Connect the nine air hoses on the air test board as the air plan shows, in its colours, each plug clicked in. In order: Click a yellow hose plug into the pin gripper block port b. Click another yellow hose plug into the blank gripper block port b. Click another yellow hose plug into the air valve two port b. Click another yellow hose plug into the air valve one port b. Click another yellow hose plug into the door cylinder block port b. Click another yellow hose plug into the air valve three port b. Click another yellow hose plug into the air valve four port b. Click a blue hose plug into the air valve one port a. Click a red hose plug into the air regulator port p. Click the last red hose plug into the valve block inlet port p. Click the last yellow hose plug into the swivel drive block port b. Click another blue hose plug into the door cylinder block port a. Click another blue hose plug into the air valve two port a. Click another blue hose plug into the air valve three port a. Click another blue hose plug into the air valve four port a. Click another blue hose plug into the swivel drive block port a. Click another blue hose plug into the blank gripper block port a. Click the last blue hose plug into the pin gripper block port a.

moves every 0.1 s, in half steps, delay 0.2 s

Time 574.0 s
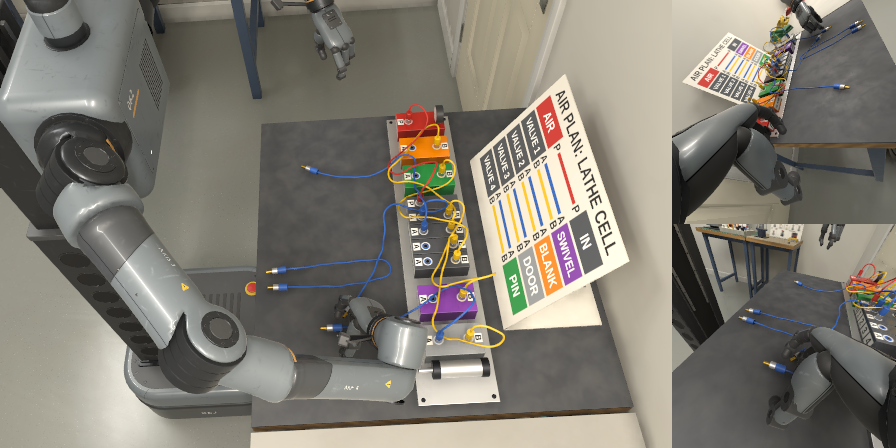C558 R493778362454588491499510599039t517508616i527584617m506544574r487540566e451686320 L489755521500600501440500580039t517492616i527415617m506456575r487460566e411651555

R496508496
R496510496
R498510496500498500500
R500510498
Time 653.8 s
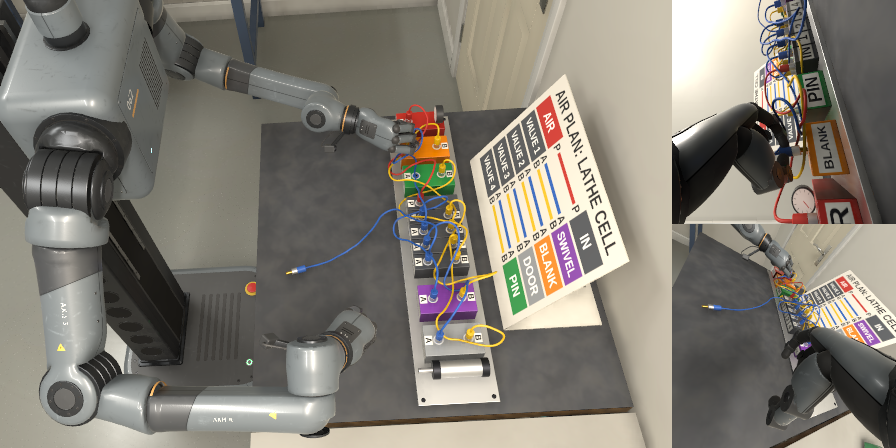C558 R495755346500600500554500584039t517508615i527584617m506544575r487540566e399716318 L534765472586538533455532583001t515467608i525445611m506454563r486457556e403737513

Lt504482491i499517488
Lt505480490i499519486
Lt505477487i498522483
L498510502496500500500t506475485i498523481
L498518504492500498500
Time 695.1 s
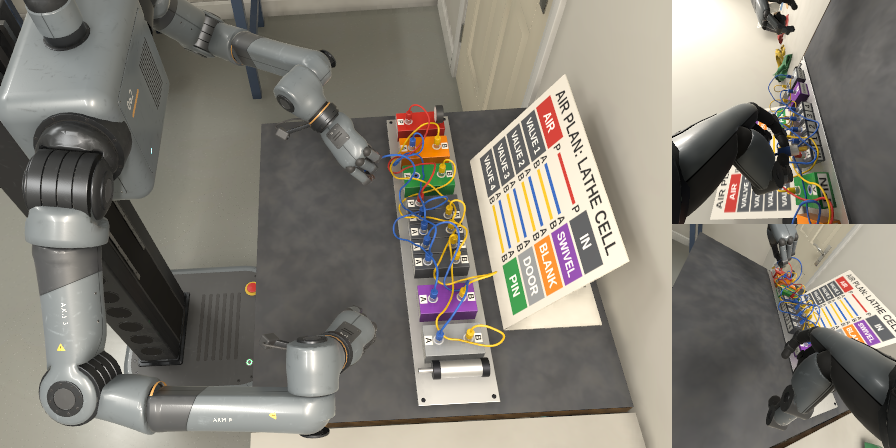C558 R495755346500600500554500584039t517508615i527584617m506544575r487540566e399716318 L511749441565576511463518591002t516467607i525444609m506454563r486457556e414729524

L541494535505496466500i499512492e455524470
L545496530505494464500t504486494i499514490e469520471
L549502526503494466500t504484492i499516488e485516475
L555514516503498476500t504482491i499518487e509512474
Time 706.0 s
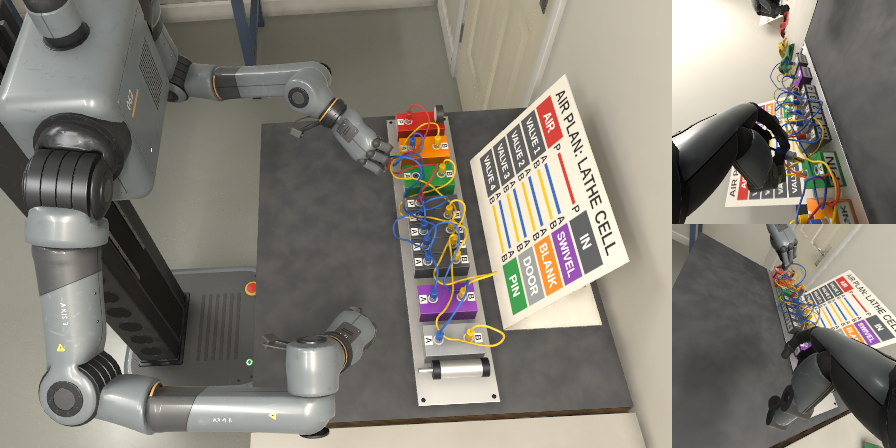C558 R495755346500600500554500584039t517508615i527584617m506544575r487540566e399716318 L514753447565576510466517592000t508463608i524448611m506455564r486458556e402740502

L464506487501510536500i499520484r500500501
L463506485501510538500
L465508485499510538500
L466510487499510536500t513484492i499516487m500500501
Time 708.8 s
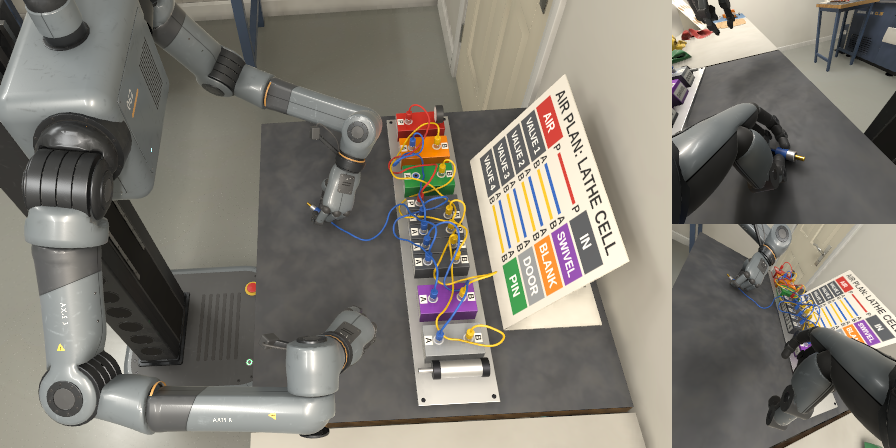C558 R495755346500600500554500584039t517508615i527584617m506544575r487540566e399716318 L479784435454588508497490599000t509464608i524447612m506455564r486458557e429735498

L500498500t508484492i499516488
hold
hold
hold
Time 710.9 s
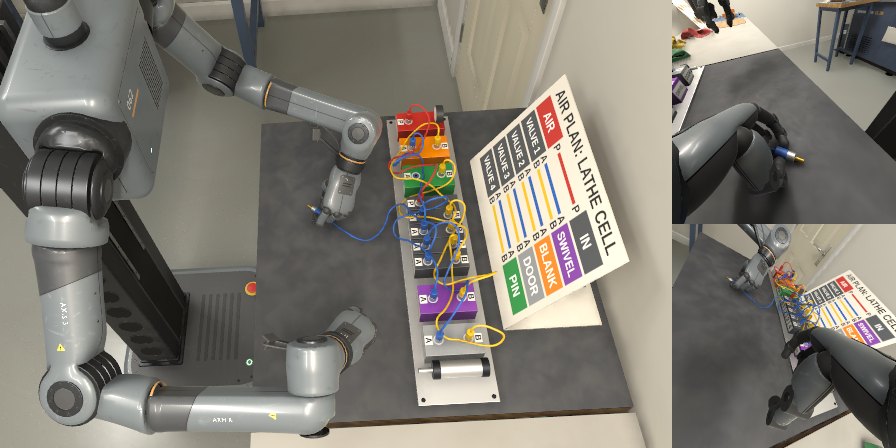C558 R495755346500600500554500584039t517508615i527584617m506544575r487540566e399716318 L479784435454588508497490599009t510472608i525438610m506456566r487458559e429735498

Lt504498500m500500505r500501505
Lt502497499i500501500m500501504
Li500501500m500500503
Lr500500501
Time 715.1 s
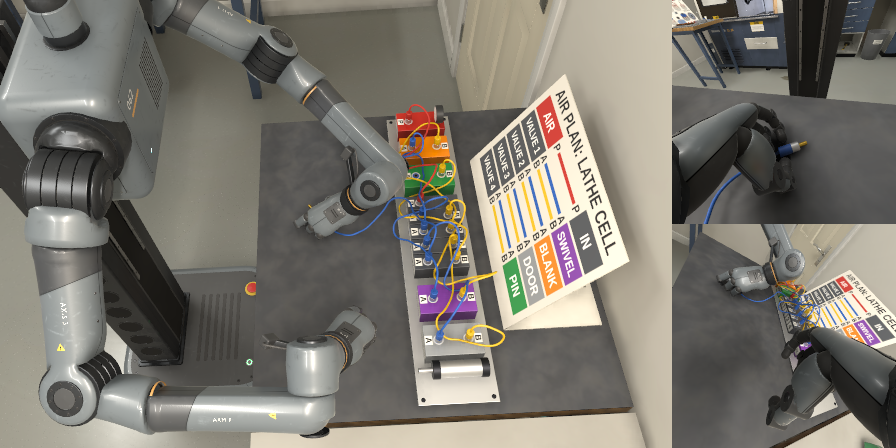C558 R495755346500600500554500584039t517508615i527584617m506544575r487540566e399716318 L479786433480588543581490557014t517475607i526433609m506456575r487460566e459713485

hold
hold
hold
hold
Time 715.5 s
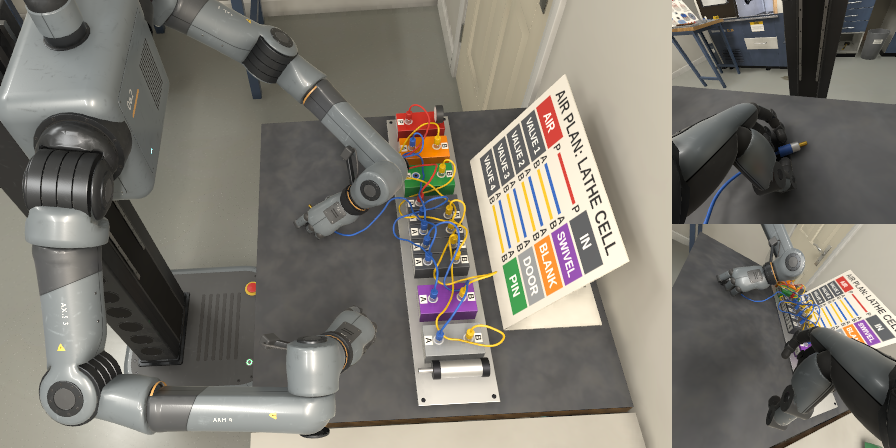C558 R495755346500600500554500584039t517508615i527584617m506544575r487540566e399716318 L479786433481588543581490557014t517474608i526433609m506456575r487460567e459713486

L498498502t500499500i500501500
L500496502t500495500i499505500
L500496500
Li499505500
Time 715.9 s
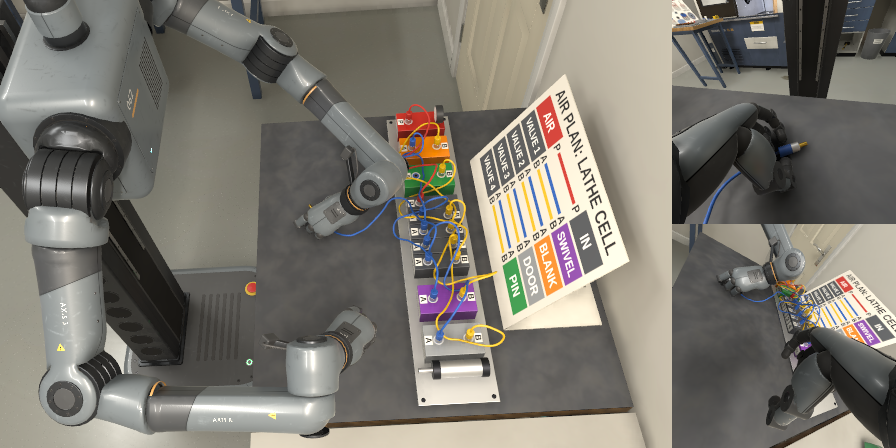C558 R495755346500600500554500584039t517508615i527584617m506544575r487540566e399716318 L479786434481588543581490557013t517474608i526433609m506456575r487459567e459713486

Li499505500
Li499505500
Lt500499500i500505500
Lt500498500i500505500
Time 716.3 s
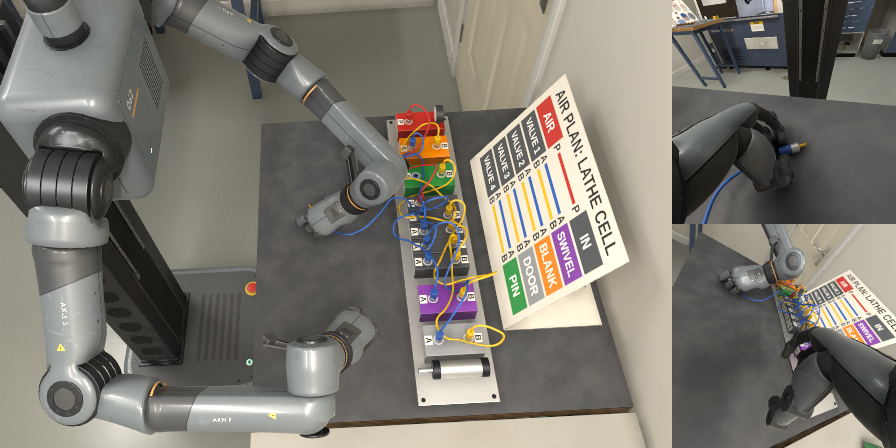C558 R495755346500600500554500584039t517508615i527584617m506544575r487540566e399716318 L479785433481588543581490557005t517469608i525440609m506456575r487459567e459713486

Lt500499500i500501500
Lt501492496i499508495m500500499r500500498
Lt503482491i499516489m500500497r500500497
Lt504477487i498521484
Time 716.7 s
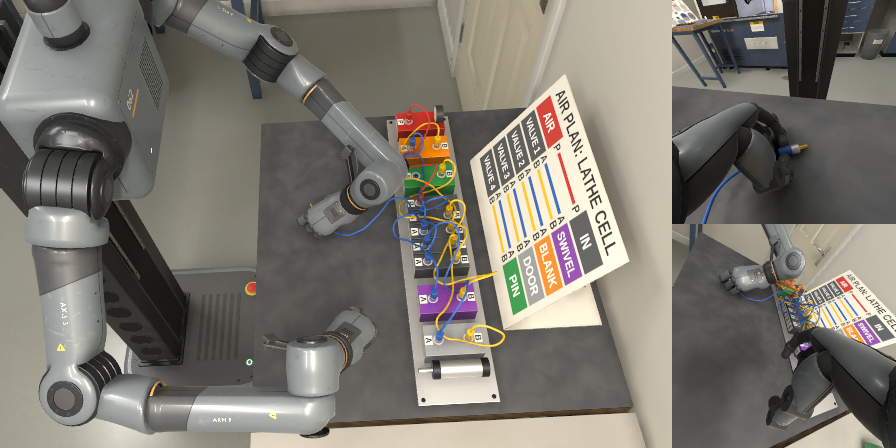C558 R495755346500600500554500584039t517508615i527584617m506544575r487540566e399716318 L479785433481588543581490557003t517469608i525443610m506456575r487459567e459713486

Lm500500497r500500497
Lt504481490i499518487m500500497r500500497
Lt503485493i499515491m500500497r500500497
Lt502489495i499511493m500500497r500500497
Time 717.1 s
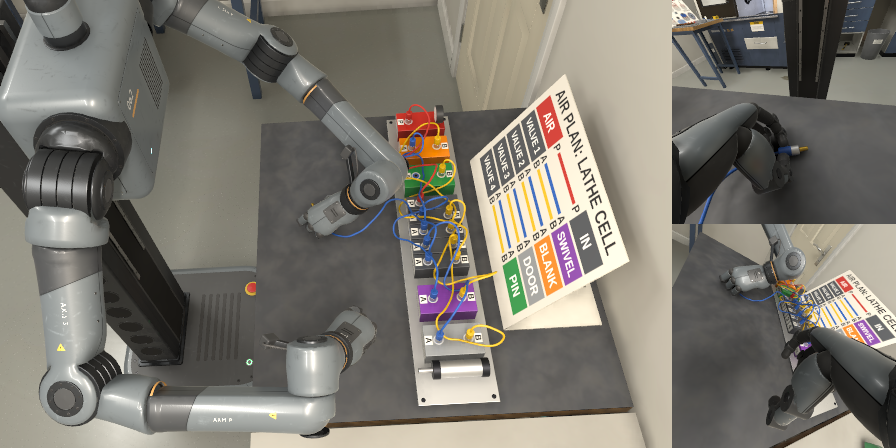C558 R495755346500600500554500584039t517508615i527584617m506544575r487540566e399716318 L479785434481588543581490557001t516467607i525444609m506456571r487459563e459713486

L500498500m500500497r500500497
L502484502498498498500i499511493m500500497
L504470502496496494500m500500497r500499497
L506464504494490486500
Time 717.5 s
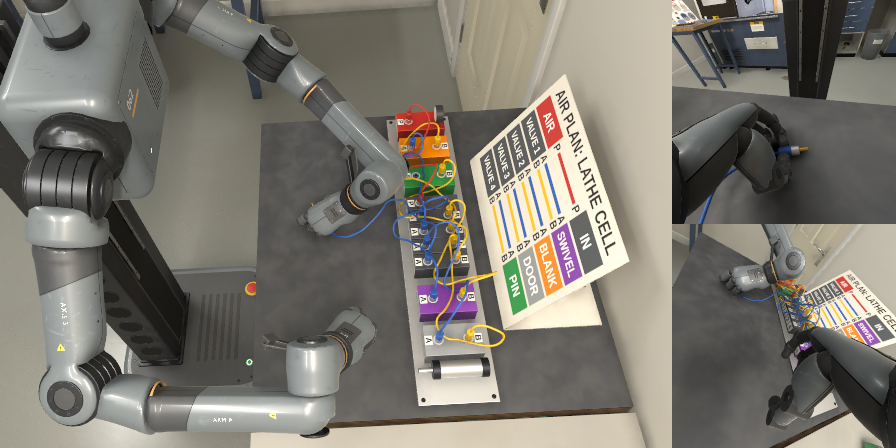C558 R495755346500600500554500584039t517508615i527584617m506544575r487540566e399716318 L479785433481588543581490558001t516467608i525444610m506456568r487459560e459713487

L510462506491484480500m500500497
L514460507489480476500m500499498r500499499
L516460507487478474500
L518460509487478472500
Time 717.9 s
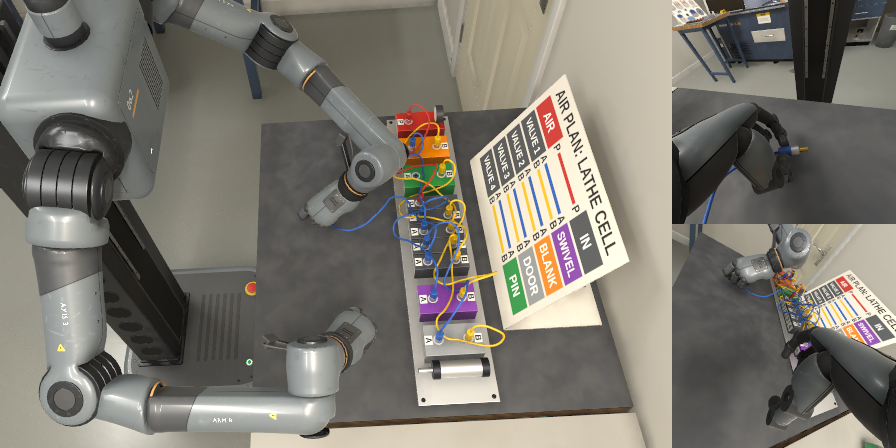C558 R495755346500600500554500584039t517508615i527584617m506544575r487540566e399716318 L481777434488592537574484565001t516467608i525444610m506456564r487458557e458712500

L522462511487478472500
L524464511487478472500
L526466511487478472500
L526468513487480472500t503488494i499512492
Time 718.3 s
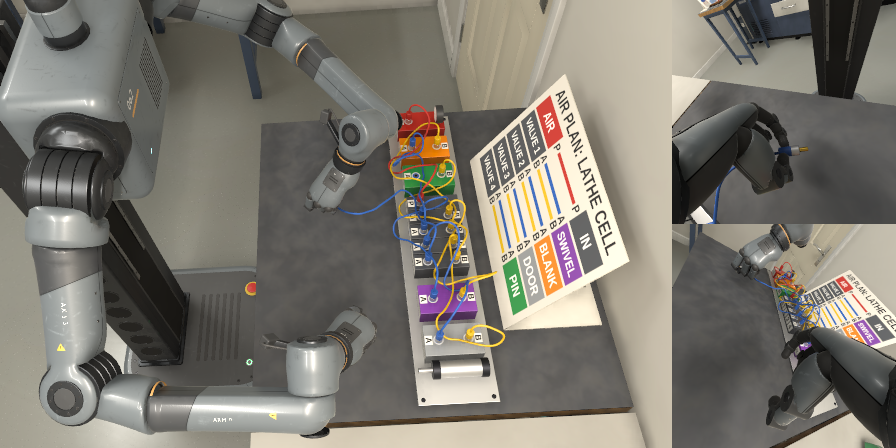C558 R495755346500600500554500584039t517508615i527584617m506544575r487540566e399716318 L486768436502596526558477578001t516467608i525444610m506455563r486457557e454710513

L529470515487480472500t503489495i499512493
L529472515487478472500i499511493
L528474513487478472500
L529478515487478472500
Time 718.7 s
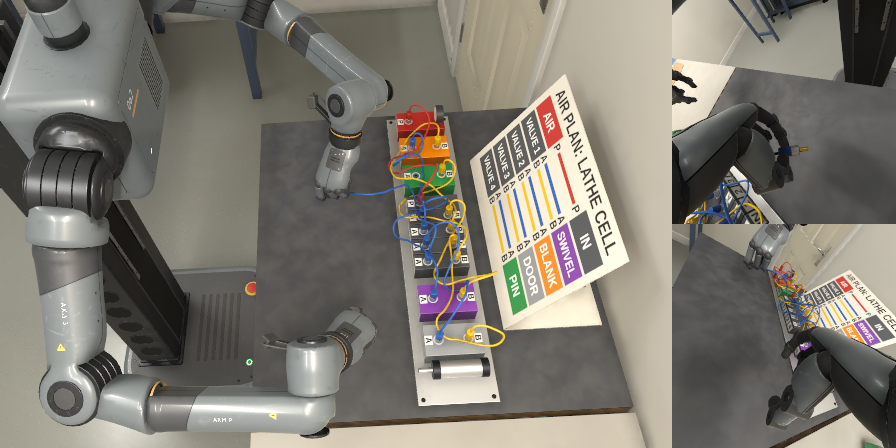C558 R495755346500600500554500584039t517508615i527584617m506544575r487540566e399716318 L493762438519596519539475589001t516467608i525444610m506455563r486457557e449708523

L529480515487478472500
L529482515487480470500
L531482515489480470500
L529482515489478472500
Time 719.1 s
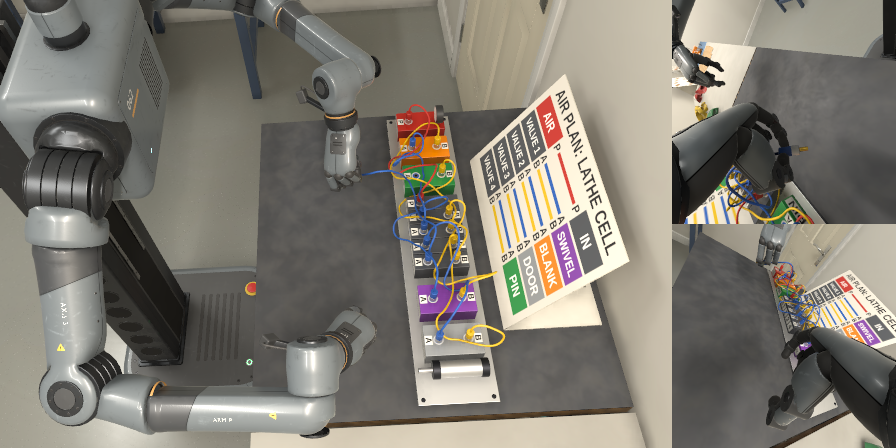C558 R495755346500600500554500584039t517508615i527584617m506544575r487540566e399716318 L500757441536592514518478596001t516467608i525444610m506455563r486457557e442707531

L529484515487478472500
L529486515487480470500t503488495i499512492
L527486515487478470500
L527486515487478472500t503486493i499514490
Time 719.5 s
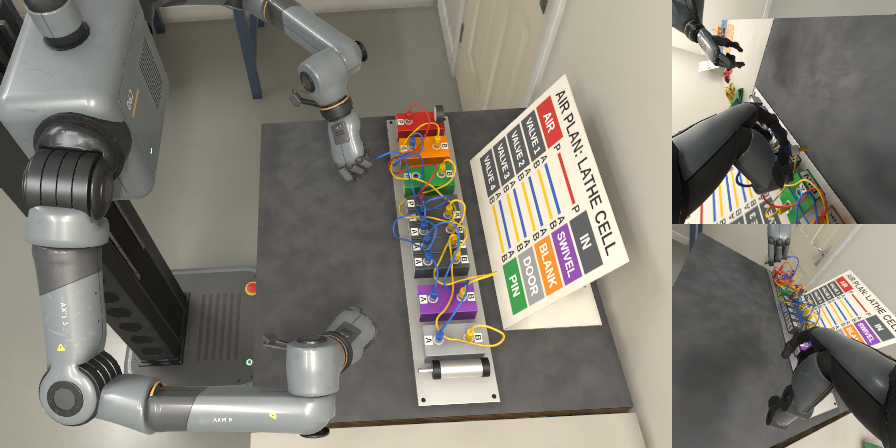C558 R495755346500600500554500584039t517508615i527584617m506544575r487540566e399716318 L507753444553584513499485599001t516467608i525444610m506455563r486457557e436707536

L527488515487478472500t504484492i499516489
L526490513489478470500t504482490i499518487
L526492511489478470500t504479489i498520485
L524492509487480470500t505477487i499521483e439564468
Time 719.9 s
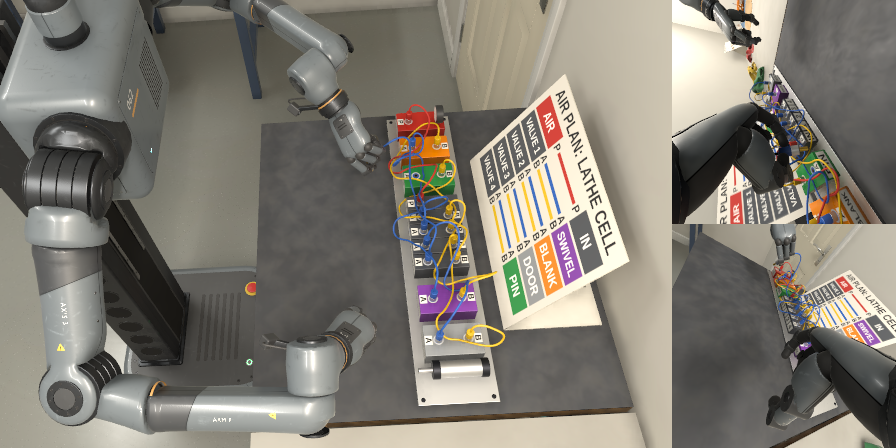C558 R495755346500600500554500584039t517508615i527584617m506544575r487540566e399716318 L513750448567573515480498598001t516467608i525444610m506455563r486457557e428712537

L524494509487480470500e422584445
L522496507489480472500e403602405
L520498507491482476500t505478487e389604362
L520502509491480476500e392584342
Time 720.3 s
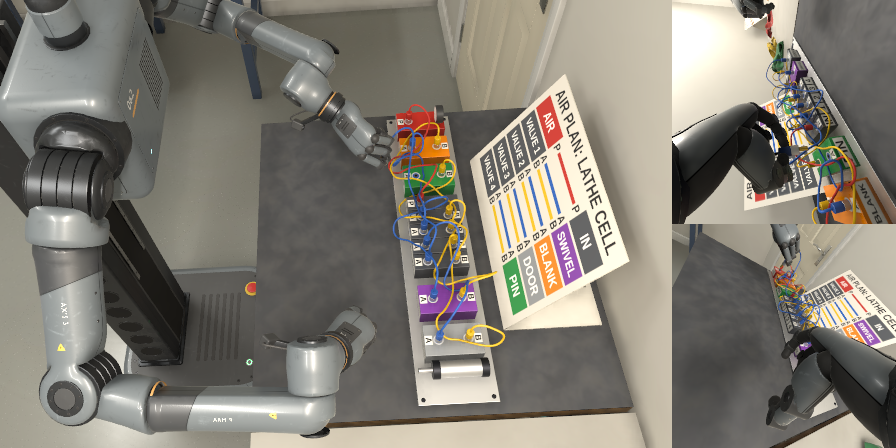C558 R495755346500600500554500584039t517508615i527584617m506544575r487540566e399716318 L519747450578559520466513593001t516467608i525444610m506455563r486457557e412729525

L522506509489478474500e417552353
L534512507491480476500e458526387
L550522504495486482500e503512428
L552534502498494490500e527506461
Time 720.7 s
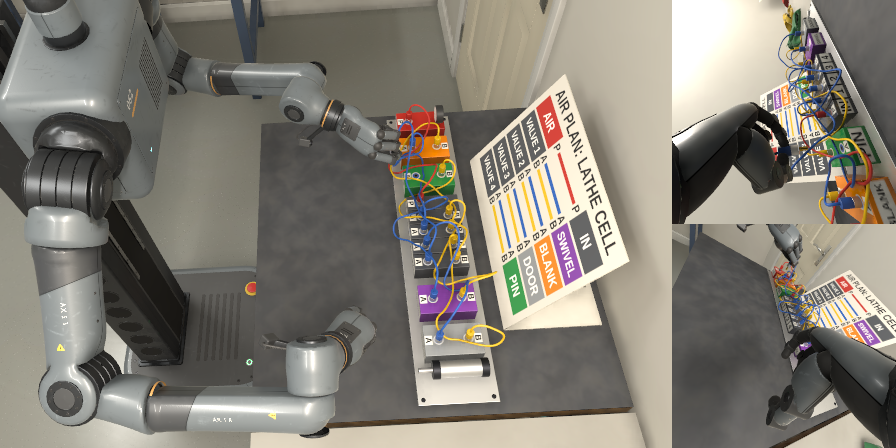C558 R495755346500600500554500584039t517508615i527584617m506544575r487540566e399716318 L525747452584547528456527586001t516467608i525444610m506455563r486457557e396741496

L540544501498498496500e527502483
L522544499e520500495
L508532498t505480488i498520484e510500502
L502518500t505484491i499517488m500500499r500499499e504500504
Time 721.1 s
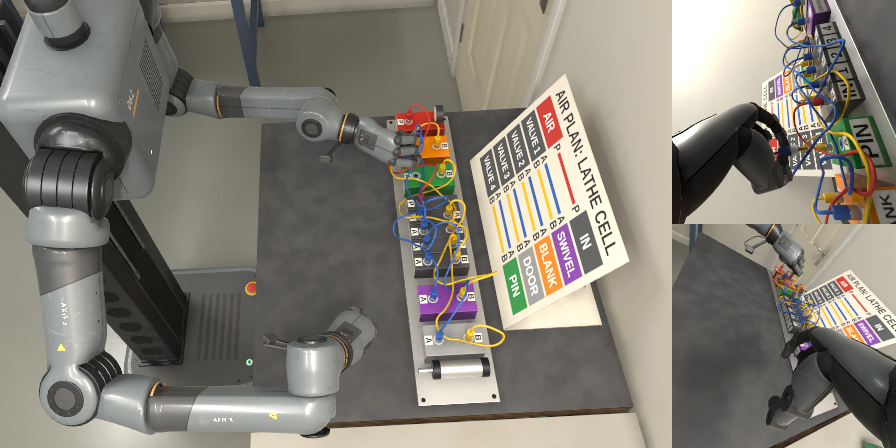C558 R495755346500600500554500584039t517508615i527584617m506544575r487540566e399716318 L534755453585542531454531583001t516467608i525444610m506455563r486457557e401742491

L500508500t504488494i499513491m500500498r500499498e502500502
Lt503490495i499511492m500500499r500499499
L500500500t503490495
Lm500500501r500500501
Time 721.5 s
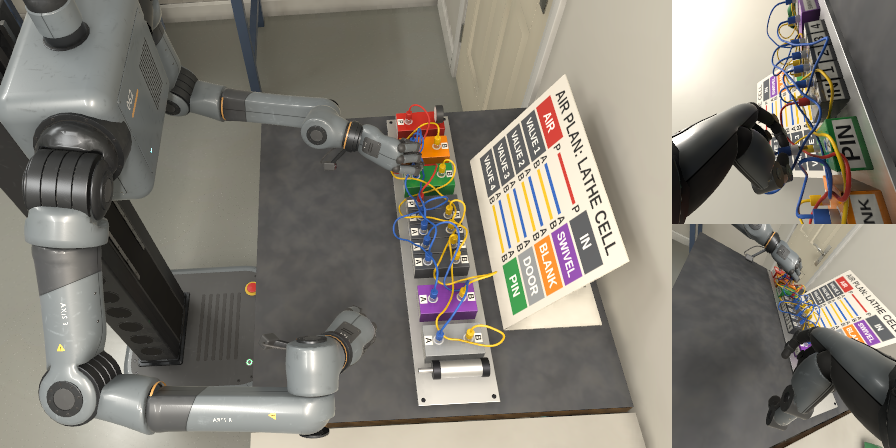C558 R495755346500600500554500584039t517508615i527584617m506544575r487540566e399716318 L535758453585542531454532583001t516467608i525444610m506455562r486457555e402742492

L500500500
L500506498500498500500
L500510498502494500500
L500514498504492500500
L500516496504492500500
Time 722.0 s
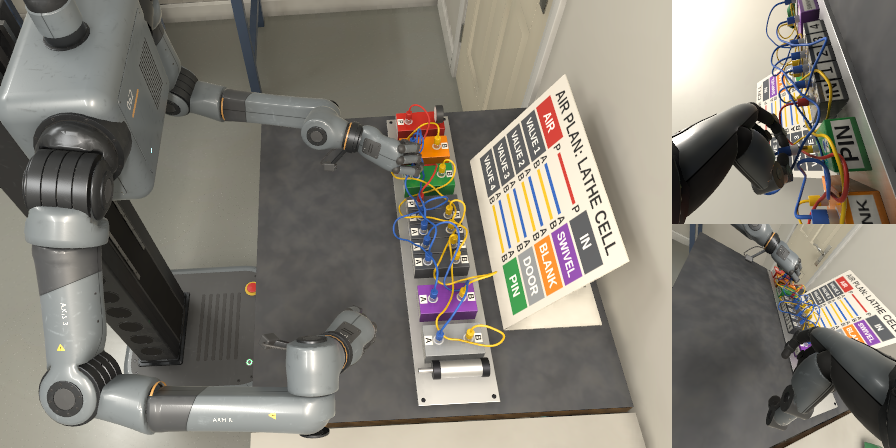C558 R495755346500600500554500584039t517508615i527584617m506544575r487540566e399716318 L535759453585542532453531583001t516467607i525444609m506455563r486456556e401742489

L500516496502492500500
L500512498502492500500
L500510500
L498506500500498502500
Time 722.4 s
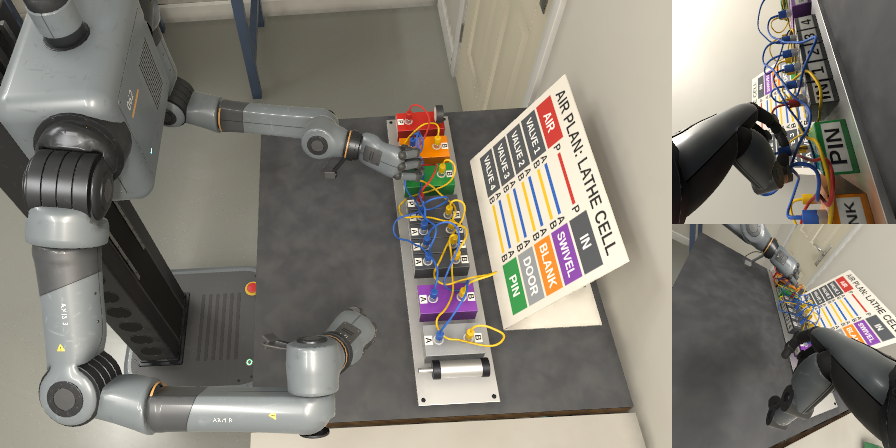C558 R495755346500600500554500584039t517508615i527584617m506544575r487540566e399716318 L535762453583541538448530580001t516467607i525444609m506455563r486456556e400742482

L498502500500498500500
L500500500
hold
hold
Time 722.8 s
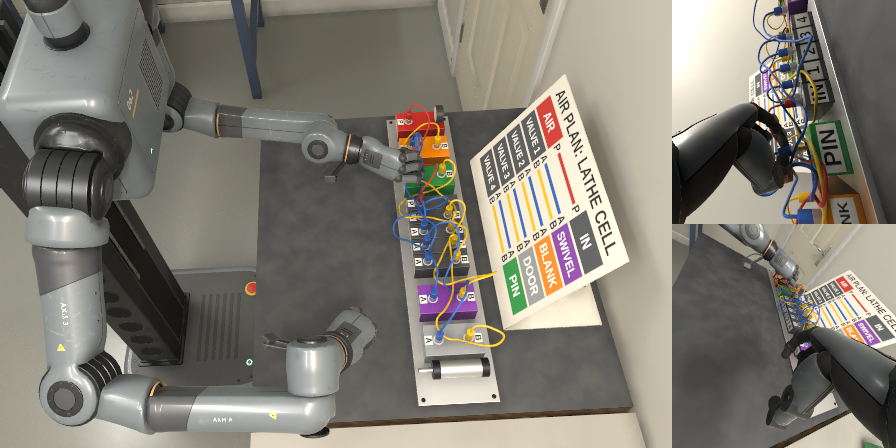C558 R495755346500600500554500584039t517508615i527584617m506544575r487540566e399716318 L535763453582541540447529579001t516467607i525444609m506455563r486456556e399742480

L500502502
hold
L500504502
L500506502
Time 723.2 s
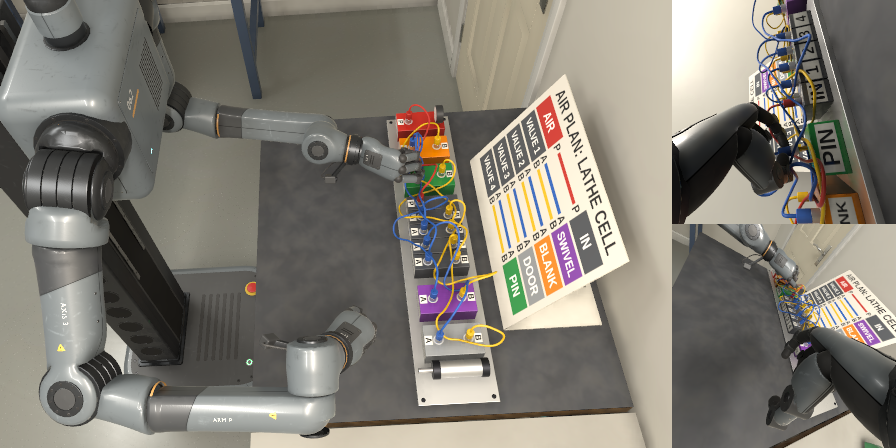C558 R495755346500600500554500584039t517508615i527584617m506544575r487540566e399716318 L535764453582541540447529579001t516467607i525444609m506455563r486456556e399742480

L500506500
L500506500
L500506500
L500506500
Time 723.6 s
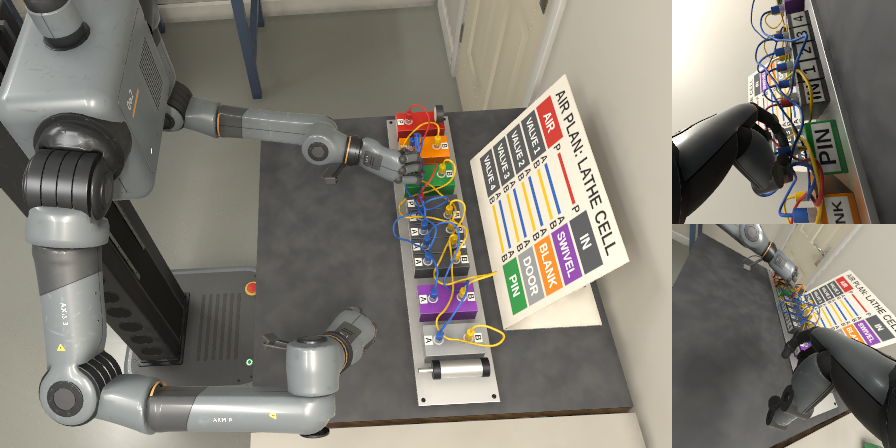C558 R495755346500600500554500584039t517508615i527584617m506544575r487540566e399716318 L535765453582541540447529579001t516467607i525444609m506455563r486456556e400742481

L500506500t503486494i499514492r500501500
Lt504484493i499516490
Lt504482491i499518488
Lt505480489i499520485
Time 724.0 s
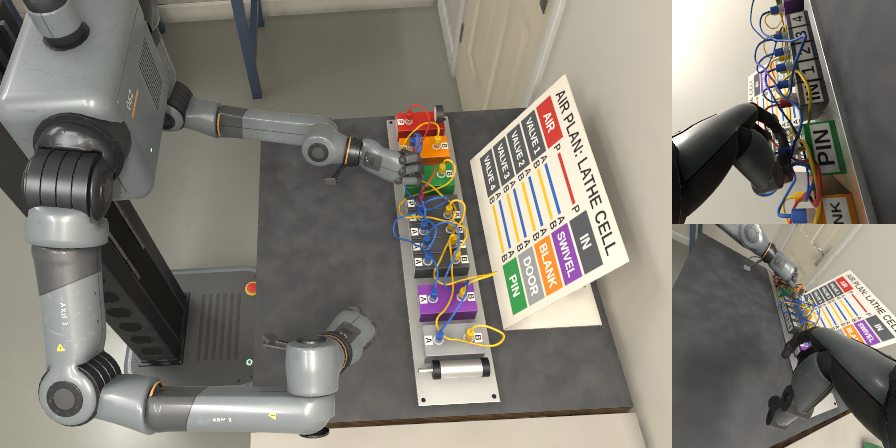C558 R495755346500600500554500584039t517508615i527584617m506544575r487540566e399716318 L535765453582541540447530579001t516467607i525444610m506455563r486457556e400742481

Lt505477486i498523482
L498510502496500500500
L498518504494500498500
L496524506492500496500t506477487
L496530508492500496500
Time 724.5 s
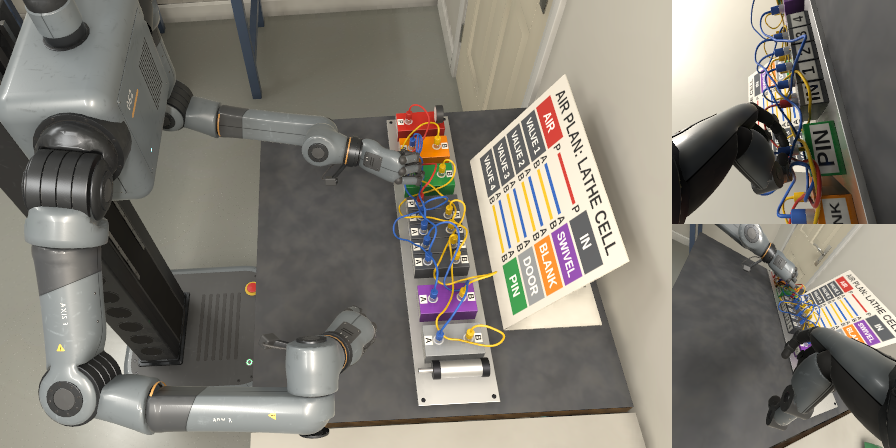C558 R495755346500600500554500584039t517508615i527584617m506544575r487540566e399716318 L535766453582541539447531579000t515466607i525444610m506455563r486457556e400742483

L494536510
L494544512
L494546512e509498528
L495546514t510479488i498525481e507498526
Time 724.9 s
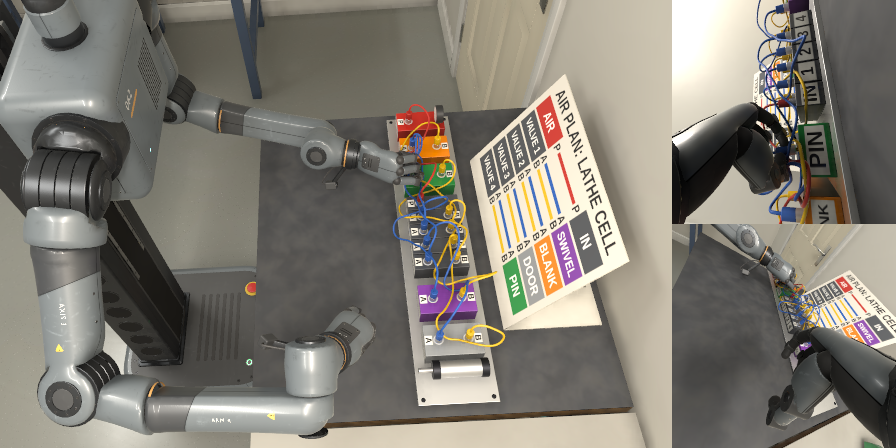C558 R494755346500600500554500584039t517508615i527584617m506544575r487540566e399716318 L535768453584539537448537577000t512464606i525443611m506455563r486457556e402742487

L495544514
R504500504
L498520510i498527479
L500506506
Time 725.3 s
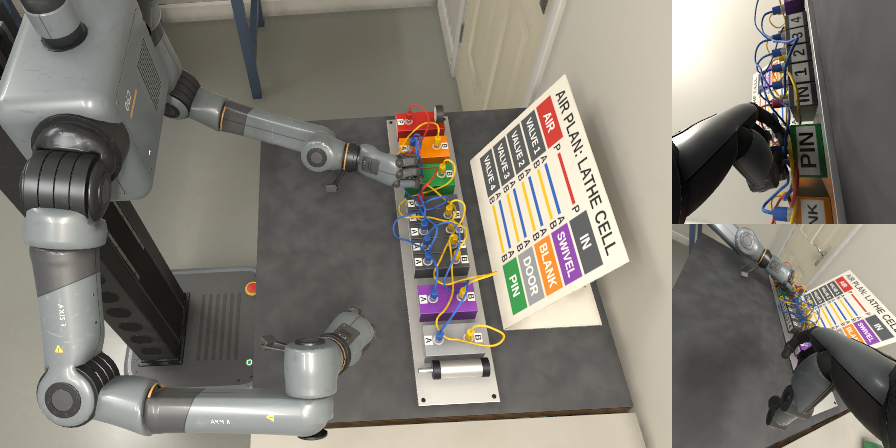C558 R495755345500600500554500584039t517508615i527584617m506544575r487540566e399716318 L535771453584540537448538577000t510461606i525442611m506455563r486457556e403742490

R502498504 L502500502
L504496500
L502496500
R498500500 L502496500
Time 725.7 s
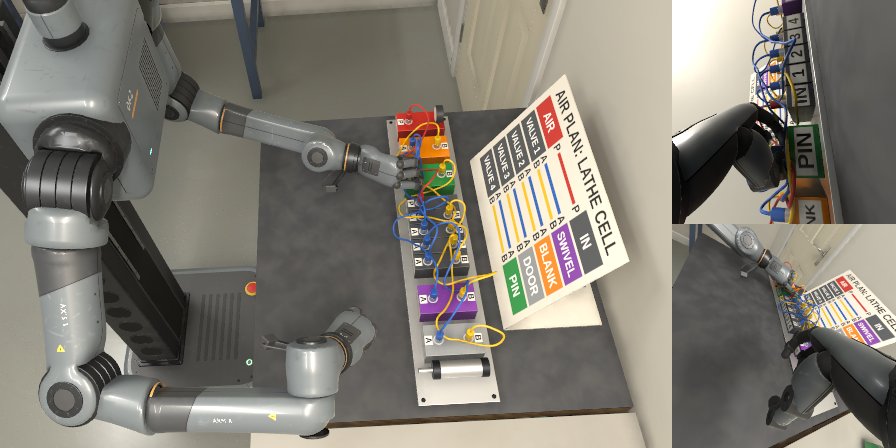C558 R495755346500600500554500584039t517508615i527584617m506544575r487540566e400716318 L535771453583541538447536577000t511462607i525443611m506455563r486457556e402742487

hold
hold
L500496500
hold
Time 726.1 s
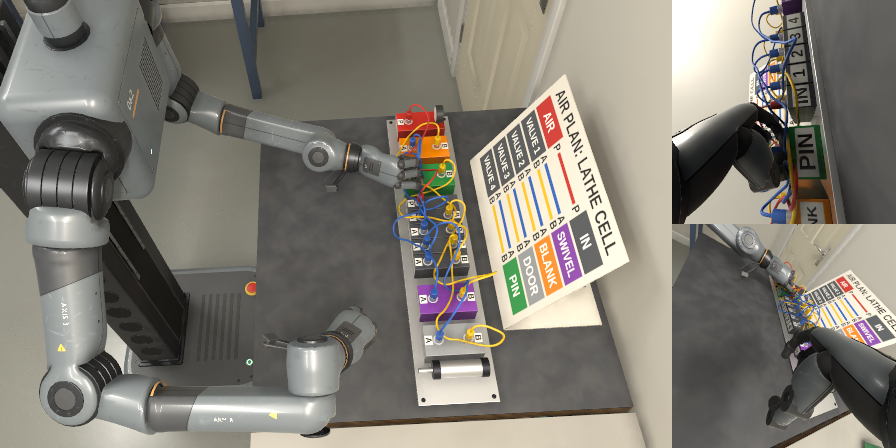C558 R495755346500600500554500584039t517508615i527584617m506544575r487540566e399716318 L535770453583541538447536577000t511463607i525444611m506455563r486457556e402742487

Le509498516
hold
Lt510478486i498525480e513498526
hold
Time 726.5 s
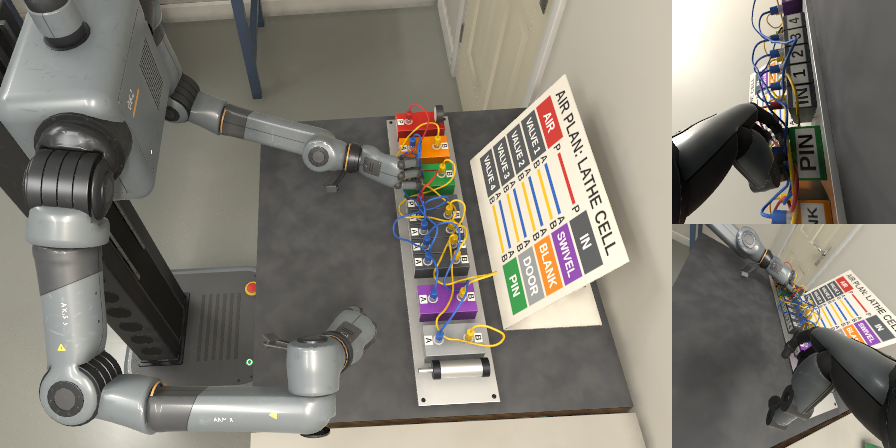C558 R495755346500600500554500584039t517508615i527584617m506544575r487540566e399716318 L535770453583541538447536577000t511463607i525444611m506455563r486457556e403742489

L500496502e517496535
Le526492545
Le528488547
L500496500500500498500e532484547
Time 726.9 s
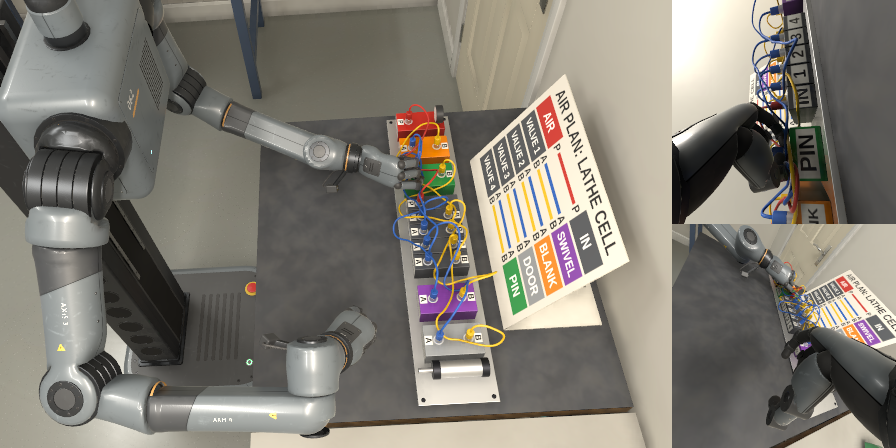C558 R495755346500600500554500584039t517508615i527584617m506544575r487540566e399716318 L535770452583541538447535577000t511464607i525445611m506455563r486457556e408741497

L500498500t509479488i498523482m500500501r500500501e532484545
L500500502t506492498i499509494m500501504r500501504e523488529
L500502502t503512506i501485504m500501508r500503507e510494514
L498502500t502524508i502472506m500500508r500501506e502498504
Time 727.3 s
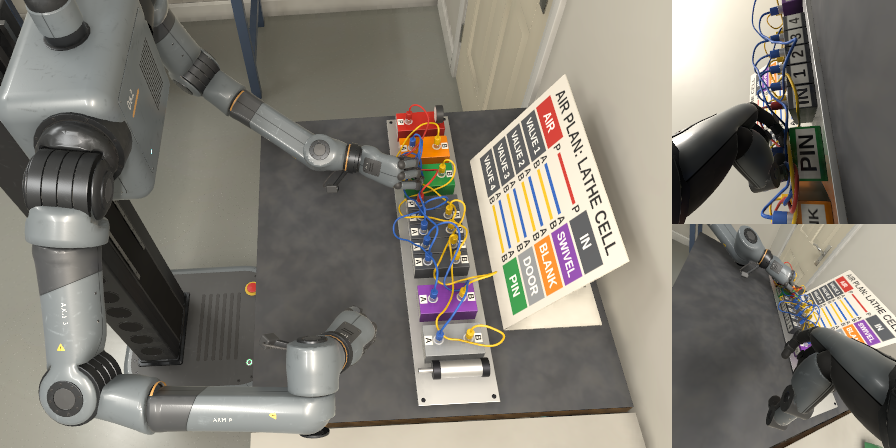C558 R495755346500600500554500584039t517508615i527584617m506544575r487540566e399716318 L535770453583540538448536577000t511464608i525445611m506455563r486457557e414738505

L498502500t504526507i503468506m500500506r500500506
R502500500 L498500500t506525503i502475502m500500505r500500504
L496496500498500504500t508523501i501485499
L492484500498502506500t508521500
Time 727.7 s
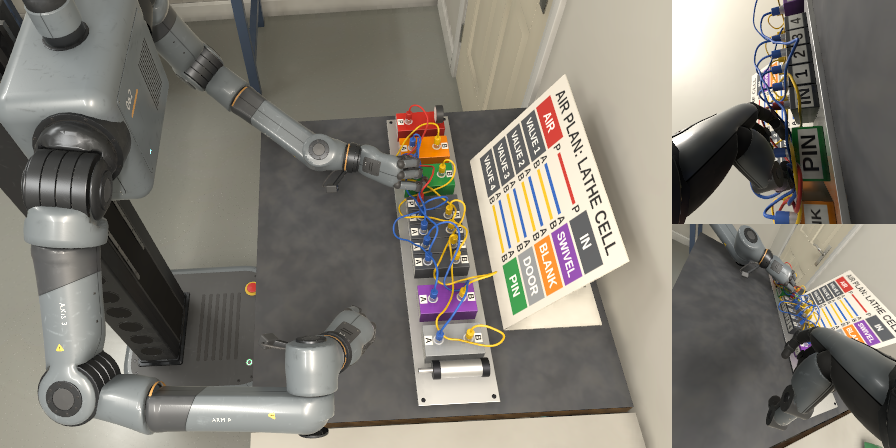C558 R495755346500600500554500584039t517508615i527584617m506544575r487540566e399716318 L535769452584540538448536577028t513481614i527418618m506456572r487459564e414738506

L488474500498504510500t507517499r500500501
L484462501499506516500t505511499i500500499e467510483
L480452497497508520500t502504499i500505500e484500509
L472450493497508524500t499499501i499508501e512484548
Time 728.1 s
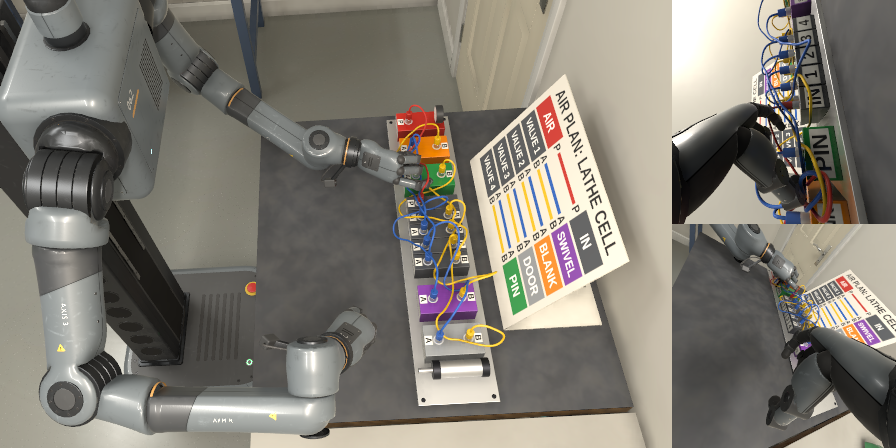C558 R495755346500600500554500584039t517508615i527584617m506544575r487540566e399716318 L534765452582545536447533578054t521502615i528407616m506456575r487460567e408739503

L466450489497510528500t497492501i499508501
L460458491497512530500t496489501
L456464492497510530500i500502500
L454468490497510528500t498495500
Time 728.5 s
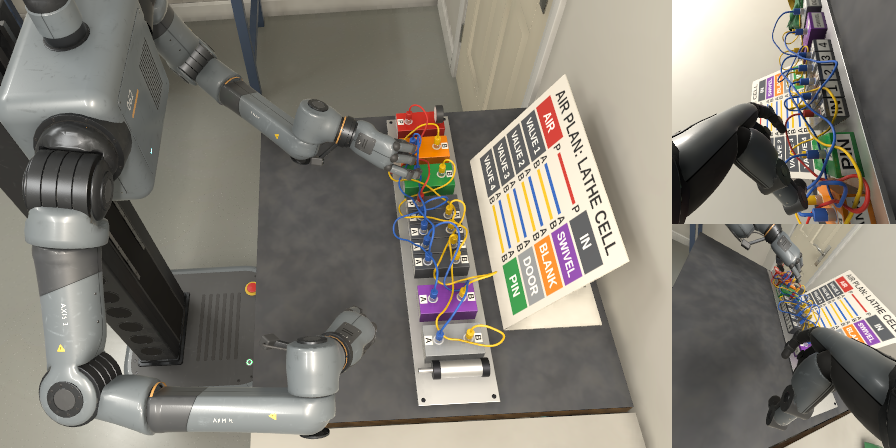C558 R495755346500600500554500584039t517508615i527584617m506544575r487540566e399716318 L527755450574560529448525582047t520499615i527415617m506456575r487460567e413734516

L456474490497510526500
L464480493497508522500t499499500
L472486497499504518500
L484492499500502510500
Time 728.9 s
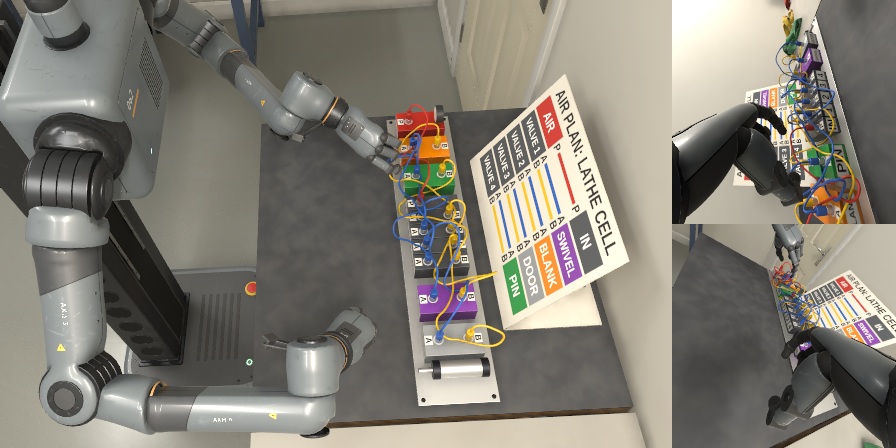C558 R495755346500600500554500584039t517508615i527584617m506544575r487540566e399716318 L517749448563574522451516586039t518492616i527416617m506456575r487460567e417728525

hold
hold
hold
hold
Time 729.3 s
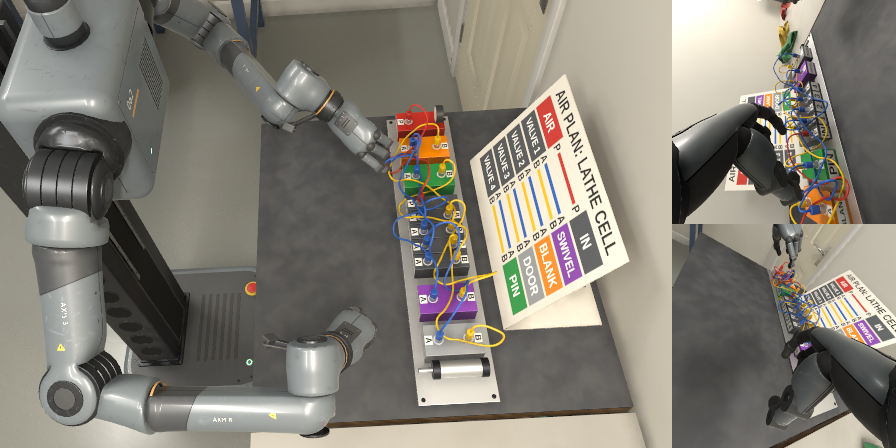C558 R495755346500600500554500584039t517508615i527584617m506544575r487540566e399716318 L514747448559578521452513587039t517492616i527416617m506456575r487460567e418727526

L497492516496500504500
L491480534494498510500
L484470555495498514500
L480466569493498518500
L477464579491496520500
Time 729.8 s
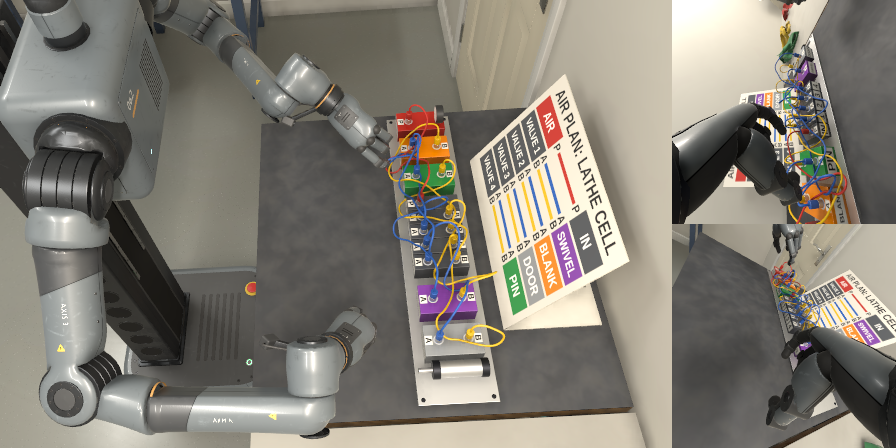C558 R495755346500600500554500584039t517508615i527584617m506544575r487540566e399716318 L512745452555582519450513586039t517492616i527416617m506456575r487460567e417722532

L473466585491496522500
L473472589491496524500
L473476591491496524500
L471484593491498522500
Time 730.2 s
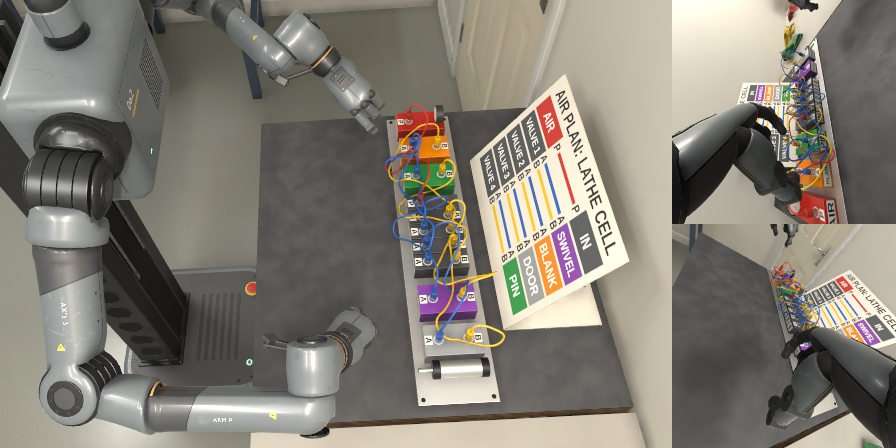C558 R495755346500600500554500584039t517508615i527584617m506544575r487540566e399716318 L506738470541590515447511584039t517492616i527416617m506456575r487460567e410708546

L471492595491498522500e449422536
L471502595493496524500
L473510593493496524500
L473520591491496524500
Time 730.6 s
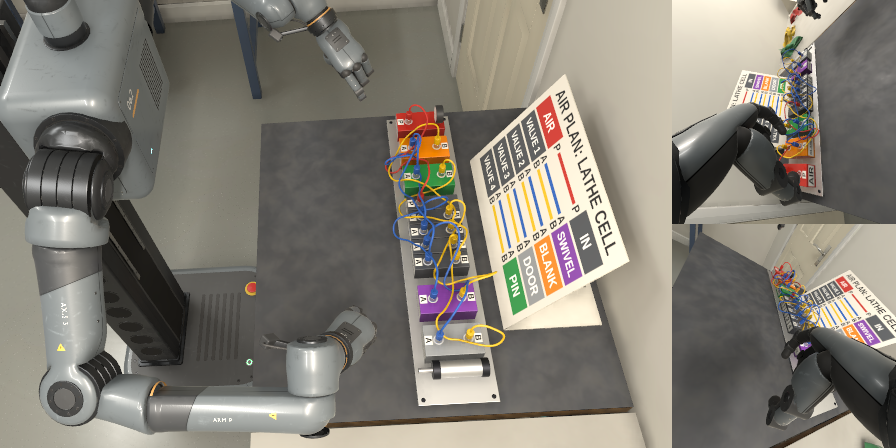C558 R495755346500600500554500584039t517508615i527584617m506544575r487540566e399716318 L499735490525596509444507582039t517492616i527416617m506456575r487460567e399691555

L475532591491496524500
L477546585491496522500
L479556575493496520500
L482560557496498514500
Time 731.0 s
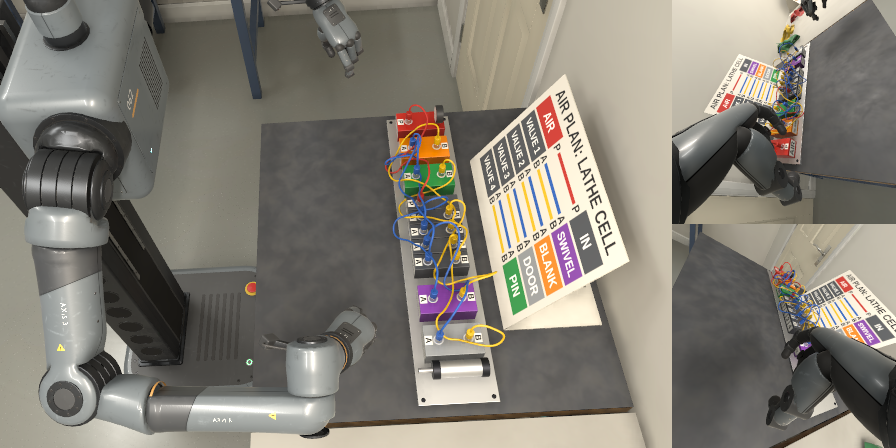C558 R495755346500600500554500584039t517508615i527584617m506544575r487540566e399716318 L493741509508600502441503580039t517492616i527416617m506456575r487460567e392686556

L487556538
L491544522
L494530512
L498516506
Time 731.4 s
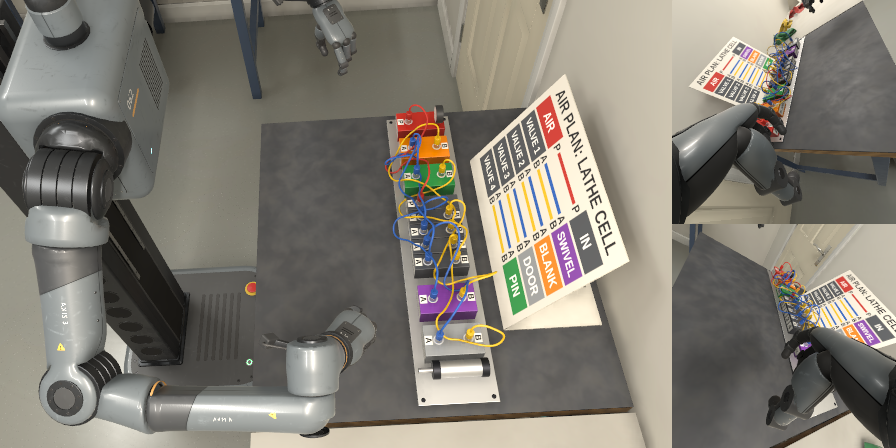C558 R495755346500600500554500584039t517508615i527584617m506544575r487540566e399716318 L489753520500600499440501580039t517492616i527416617m506456575r487460567e390689555

hold
hold
hold
hold
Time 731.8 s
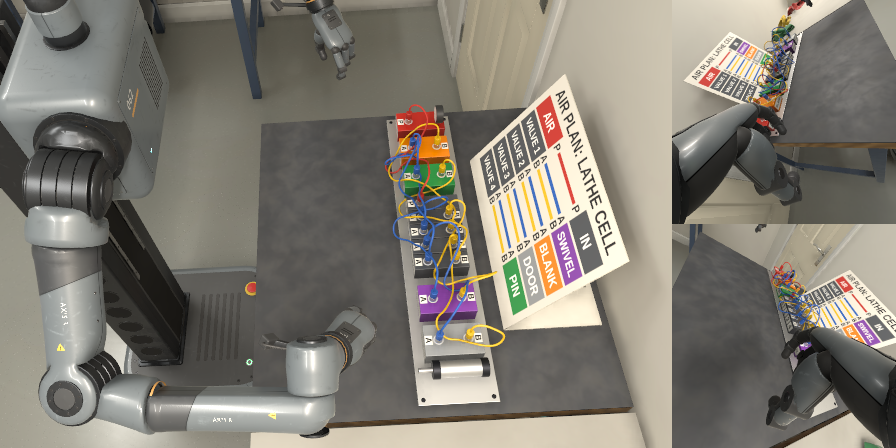C558 R495755346500600500554500584039t517508615i527584617m506544575r487540566e399716318 L489756521500600500440500580039t517492616i527416617m506456575r487460567e390690554

hold
hold
hold
hold
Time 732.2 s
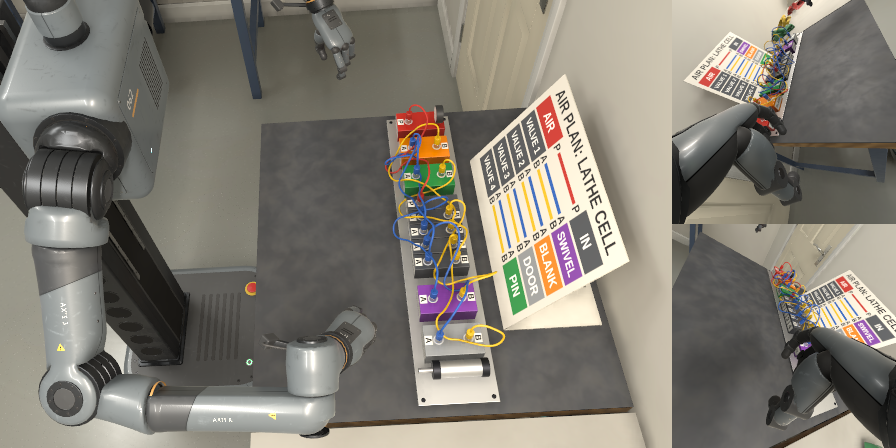C558 R495755346500600500554500584039t517508615i527584617m506544575r487540566e399716318 L489756521500600500440500580039t517492616i527416617m506456575r487460567e390690554

hold
hold
